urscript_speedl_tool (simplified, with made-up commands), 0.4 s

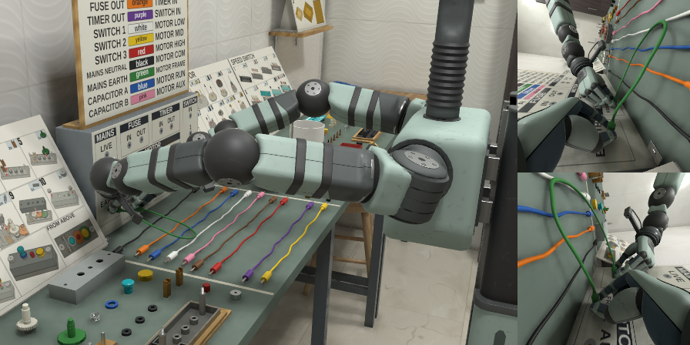R -263 528 1308, -61 79 5, -39 -25 -89, 0, tips 14 32 104, 14 50 106, 6 37 53, -9 36 47. L -293 501 1226, -42 81 40, -37 25 -90, 0, tips 13 -32 103, 13 -50 105, 6 -37 53, -9 -36 47. Base. Camera 566, 1 32 95, 100 -3 0

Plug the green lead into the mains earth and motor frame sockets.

right: speedl(in_tool([0.011, 0.002, -0.026, 0.01, 0.00, 0.01]), a=5)
right: rq_move(253)
right: set_thumb([-0.004, -0.068, 0.032])
right: set_index([-0.011, 0.071, 0.036])
right: set_middle([0.000, 0.000, 0.000])
right: set_ring([0.000, 0.000, 0.000])
left: speedl(in_tool([0.002, -0.003, -0.017, 0.00, 0.00, -0.01]), a=5)
left: rq_move(252)
left: set_thumb([-0.003, 0.063, 0.030])
left: set_index([-0.012, -0.068, 0.034])
left: set_middle([0.000, 0.000, 0.000])
left: set_ring([0.000, 0.000, 0.000])
set_base([0.001, 0.000, 0.000])
